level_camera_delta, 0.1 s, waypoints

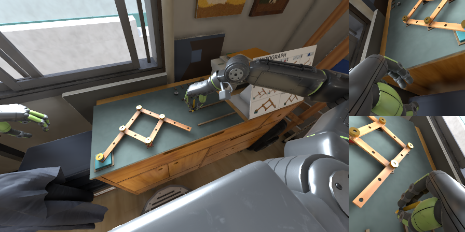R 87 382 362, 0 100 2, -95 -1 32, 5, tips 16 36 124, 23 54 125, 6 59 125, -10 43 56, -22 42 51. L -507 366 224, 0 100 0, -75 0 -66, 33, tips 15 -23 124, 23 -71 126, 6 -70 125, -10 -40 66, -21 -39 59. Base. Head -21 51. Camera 500, 0 78 63, 100 0 0

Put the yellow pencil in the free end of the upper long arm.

R491501473501491500495t501511496i499495498m500493497r500500500l501499501 L500500500500501500499t500500500i500500500m500499500r500499500l501500499 B500500500 E501500
